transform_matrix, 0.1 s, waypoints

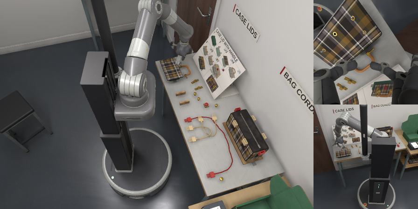R 353 516 893, 0 0 -100, 47 88 0, 32, tips 0 -34 158, 30 124 157, 0 21 160, -30 121 160. Base. Camera 189 -691 2164, -1 54 -84, 100 1 -1
matrix: -0.884 0.468 -0.001 0.353 0.468 0.884 -0.004 0.516 -0.001 -0.004 -1.000 0.893; gripper: 0.032; thumb: 0.000 -0.034 0.158; index: 0.030 0.124 0.157; middle: 0.000 0.021 0.160; ring: -0.030 0.121 0.160
base: 0.000 0.000 0.000

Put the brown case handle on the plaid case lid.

matrix: -0.955 0.298 -0.002 0.373 0.298 0.955 0.003 0.527 0.003 0.003 -1.000 0.883; gripper: 0.021; thumb: 0.000 -0.024 0.158; middle: 0.000 0.020 0.160; ring: -0.030 0.125 0.156
